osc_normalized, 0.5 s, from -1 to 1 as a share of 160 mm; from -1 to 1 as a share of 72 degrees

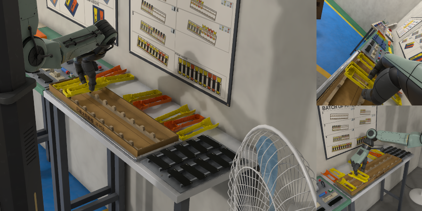R 473 27 59, 9 -6 -99, 53 85 0, 15, tips 20 33 148, 20 81 150, 8 53 76, -13 51 68. Base. Camera -1048 -806 870, 83 31 -46, 36 -93 2

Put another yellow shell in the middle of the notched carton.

[0.005, 0.001, -0.170, 0.013, -0.004, -0.001, 0.99, 0.000, 0.000, 0.000, -0.001, 0.006, 0.001, 0.000, 0.000, 0.000, 0.000, 0.000, 0.000, 0.000, 0.000, 0.000]
